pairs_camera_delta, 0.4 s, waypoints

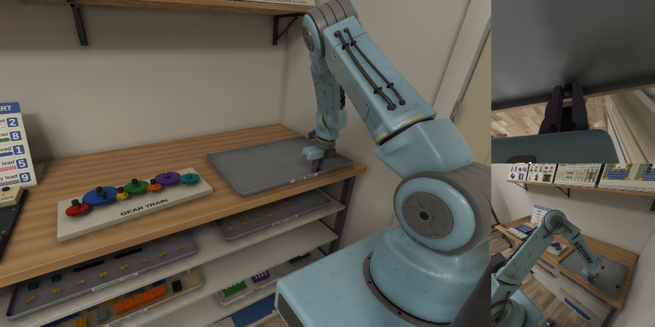R 267 13 922, -6 84 54, 90 -19 40, 15. Camera 455, 1 -89 -45

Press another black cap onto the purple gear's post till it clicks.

position x=-28 y=-52 z=-33 rotation rx=-0.1 ry=-2.5 rz=-1.3 grip=-15
